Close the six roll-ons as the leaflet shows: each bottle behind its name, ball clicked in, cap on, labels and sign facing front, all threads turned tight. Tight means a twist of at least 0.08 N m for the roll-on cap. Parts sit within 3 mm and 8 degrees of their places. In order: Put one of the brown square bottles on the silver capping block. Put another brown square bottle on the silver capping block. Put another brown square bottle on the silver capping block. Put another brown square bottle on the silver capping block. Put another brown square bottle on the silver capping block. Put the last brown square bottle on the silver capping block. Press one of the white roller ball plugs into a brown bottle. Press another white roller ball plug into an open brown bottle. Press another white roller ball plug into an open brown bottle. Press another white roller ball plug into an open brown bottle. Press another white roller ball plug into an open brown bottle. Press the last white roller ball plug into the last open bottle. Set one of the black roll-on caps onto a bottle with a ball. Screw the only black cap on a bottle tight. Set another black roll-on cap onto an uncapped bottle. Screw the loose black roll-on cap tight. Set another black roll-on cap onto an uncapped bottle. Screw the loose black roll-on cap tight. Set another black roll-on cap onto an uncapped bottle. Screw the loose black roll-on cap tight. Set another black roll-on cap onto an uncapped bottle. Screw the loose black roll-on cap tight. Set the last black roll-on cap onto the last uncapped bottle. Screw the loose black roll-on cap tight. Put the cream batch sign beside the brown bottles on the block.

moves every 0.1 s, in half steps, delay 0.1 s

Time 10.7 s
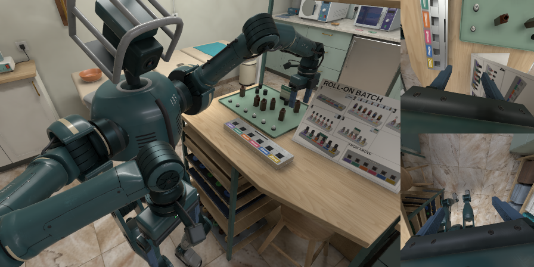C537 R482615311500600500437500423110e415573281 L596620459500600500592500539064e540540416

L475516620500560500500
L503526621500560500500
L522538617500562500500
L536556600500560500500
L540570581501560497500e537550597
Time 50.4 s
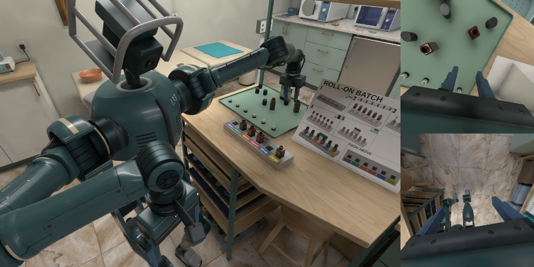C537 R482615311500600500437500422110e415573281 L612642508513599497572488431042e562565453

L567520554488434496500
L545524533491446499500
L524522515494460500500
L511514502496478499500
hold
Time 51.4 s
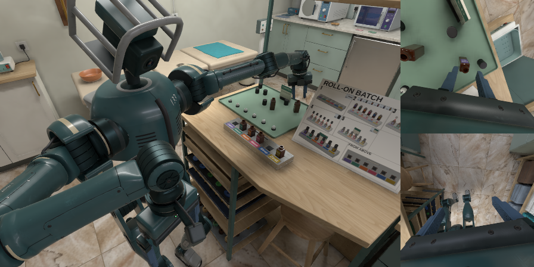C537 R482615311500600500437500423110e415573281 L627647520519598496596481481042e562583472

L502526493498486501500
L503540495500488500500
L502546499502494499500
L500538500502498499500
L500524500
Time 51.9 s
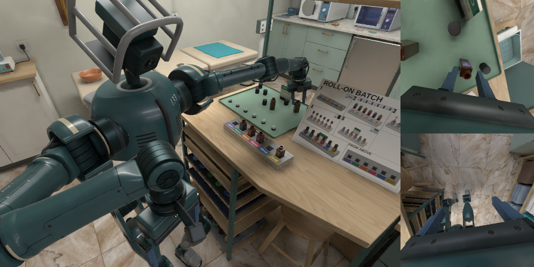C537 R482615311500600500437500422110e415573281 L627655519519598498598481489042e563586471

L500514500
L500508500
L500504500
hold
hold
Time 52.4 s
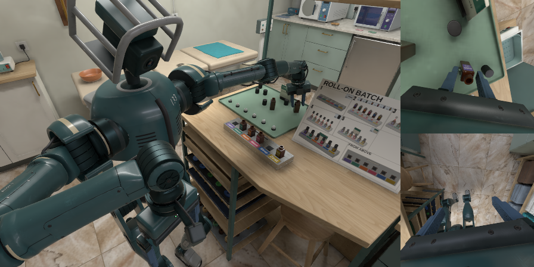C537 R482615311500600500437500422110e415573281 L627659519519598498598481489042e563588471

hold
L500500500500500500460
L500500500500500500460
L500500500500500500460
L500500500500500500467
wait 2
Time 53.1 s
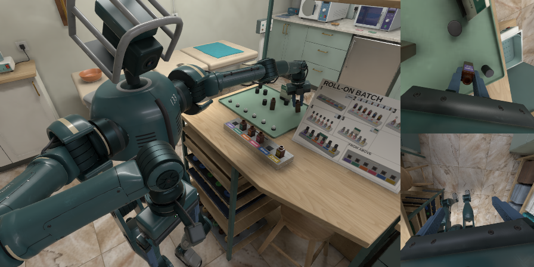C537 R482615311500600500437500423110e415573281 L627659519519598498598481489025e563588471

L500492500
L500478500500498500500
L490462495498484501500
L470446487492464503500
L442442477491446505500
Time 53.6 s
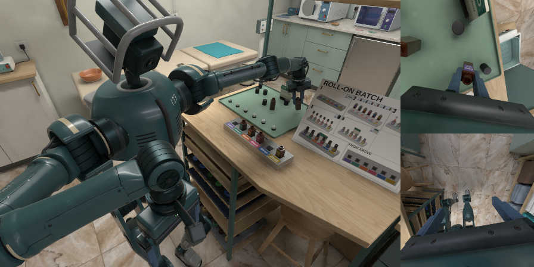C537 R482615311500600500437500422110e415573281 L626653519519598498598481497025e563585469

L409450467491434511500e502418417
L385464459492428520500
L375480455493428523500
L375490455495428523500
L375496454498428520500
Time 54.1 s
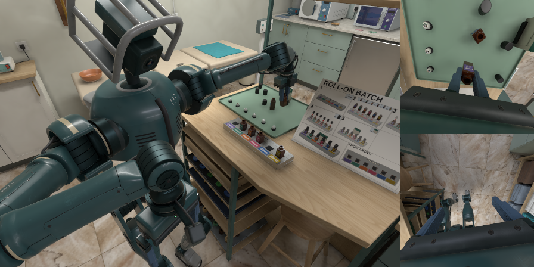C537 R482615311500600500437500423110e415572281 L599643509508600500583494555025e563567448

L375500454498426513500
L375500454498426507500
L379500454499428504500
L379502454499426503500
L383502455499428503500
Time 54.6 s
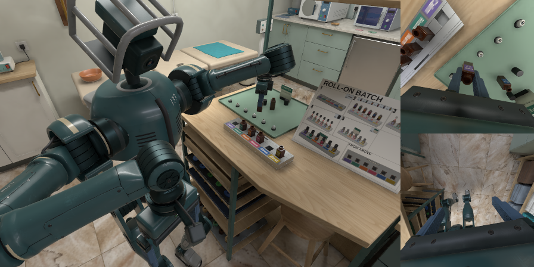C537 R482615311500600500437500422110e415572281 L567643497501600501531499595025e560562429

L387504458499428503500e487492467
L399508462499428503500e490496478
L423516471501428502500e497506486
L447520480501434502500
L471520489501448502500
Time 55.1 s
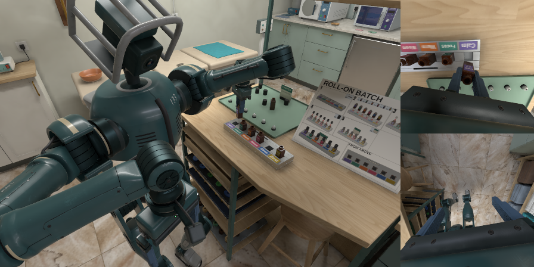C537 R482615311500600500437500422110e415572281 L542645488500600500466500594025e557561421

L485516494499468503500
L495512497498486501500
hold
L500502500
hold
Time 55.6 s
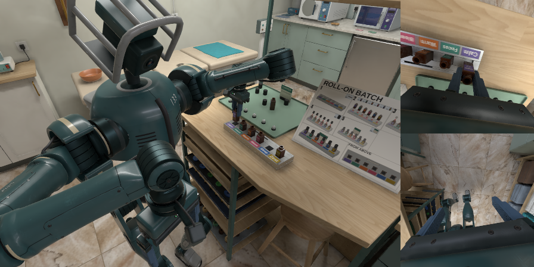C537 R482615311500600500437500422110e415572281 L539649487500600500448500585025e558564421

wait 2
L498508501502500499500
L496516501
L496524501
L499526503
L500528500
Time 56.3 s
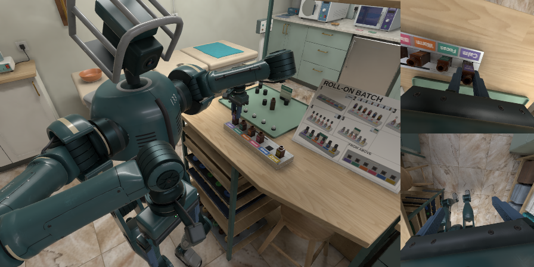C537 R482615311500600500437500423110e415572281 L539652487500600500448500585025e559565422

L500528500
L500524500
L500516500
L500508500
hold
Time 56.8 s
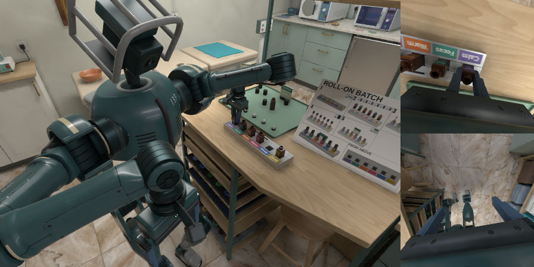C537 R482615311500600500437500423110e415572281 L539658487500600500448500585025e561568425

hold
L500502500500500500517
hold
hold
hold
L500498500
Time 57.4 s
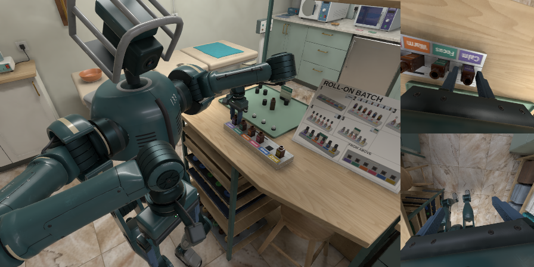C537 R482615311500600500437500422110e415572281 L539659487500600500448500585042e561568425

L500486500
L500470500
L501450502498502501500
L508438506498506501500
L530444520500514500500
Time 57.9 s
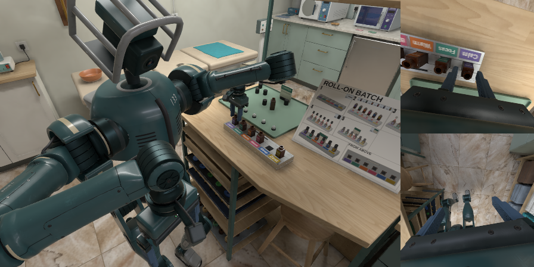C537 R482615311500600500437500423110e415572281 L539652487500600500448500586042e560565423

L553460537500522500500
L579478558500528500500
L595492569500528500500
L603498575500528500500e519512563
L603500575500528500500e517514570
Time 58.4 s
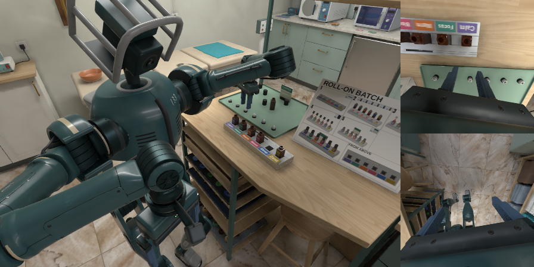C537 R482615311500600500437500422110e415572281 L554643498500600500466500594042e560564428

L601500576500528500500
L603502573499528498500
L603502573501528497500
L598504571501530497500
L581510559501530497500
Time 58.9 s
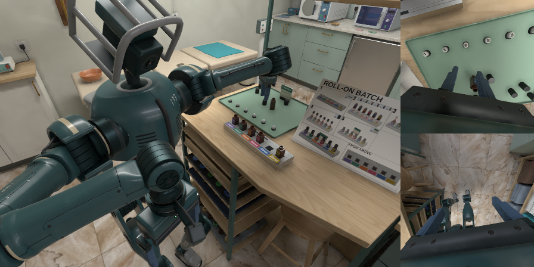C537 R482615311500600500437500422110e415573281 L582643518499600500491500600042e564570448

L562516547501526497500
L539520529499522498500
L522520514499516498500
L508514506501508497500
L503504501
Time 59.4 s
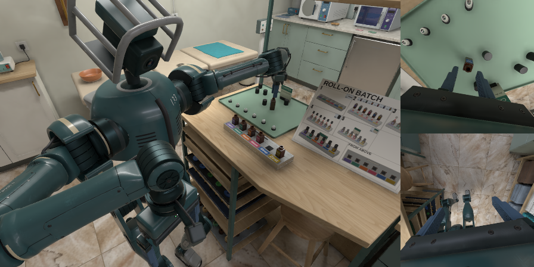C537 R482615311500600500437500422110e415573281 L595646528499600499512501599042e564577463

hold
hold
hold
L500502500498524501500
L500504500498552501500
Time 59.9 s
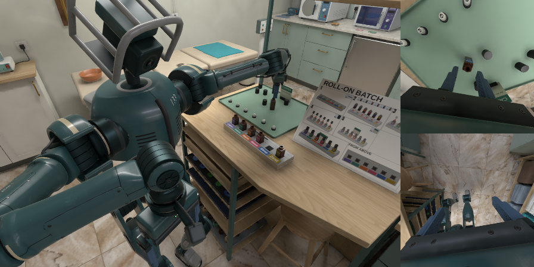C537 R482615311500600500437500423110e415573281 L596647529500600500514500599042e564577463

L500506500500576500500
L502506499499592498500
L502506499499602498500
L500508500500604500500
L500512500500604500500
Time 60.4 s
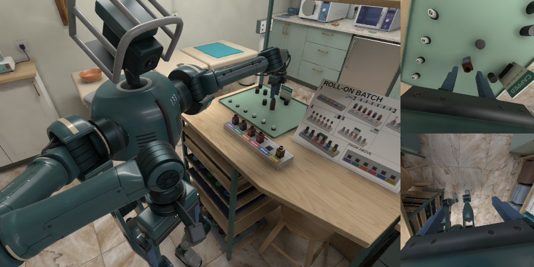C537 R482615311500600500437500422110e415573281 L596648529500600500574500567042e563575464

L500514500500598500500
L500516500499588498500e494488515
L498518501500572500500
L498526501500544500500
L500532500500516500500
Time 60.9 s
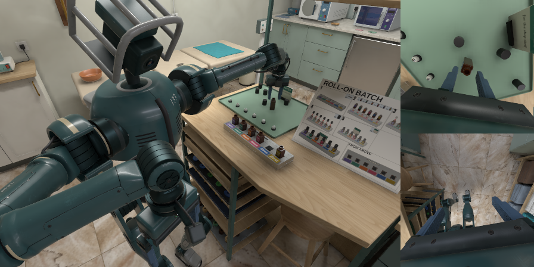C537 R482615311500600500437500422110e415572281 L596652529500600500599500489042e562573467

L500530500
L500522500
L500514500
L500508500500500500500
hold
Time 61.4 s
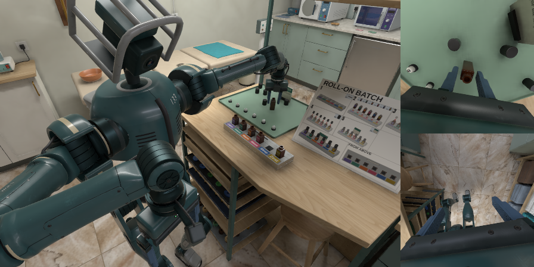C537 R482615311500600500437500422110e415572281 L596659529500600500598500482042e562576468

hold
hold
L500500500500500500460
L500500500500500500460
L500500500500500500464
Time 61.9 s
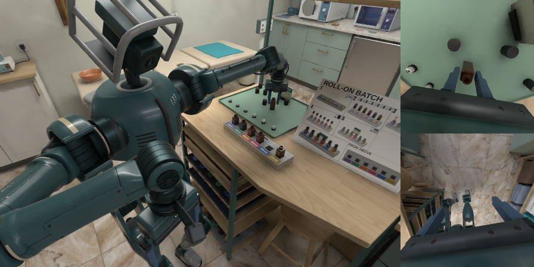C537 R482615311500600500437500423110e415572281 L596659529500600500598500482032e562576468

hold
hold
hold
L500492500
L499478498
L497458486500494500500
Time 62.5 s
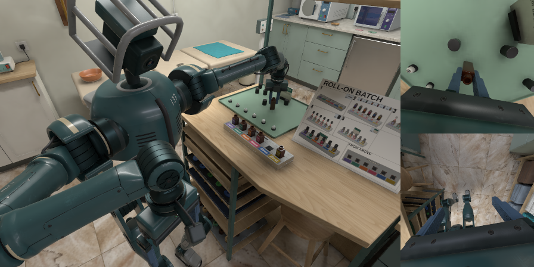C537 R482615311500600500437500422110e415572281 L596658529500600500598500482025e562576468

L491436467500486500500
L481430439500482500500
L473440408500478500500
L466456387501476502500
L463472377499476503500
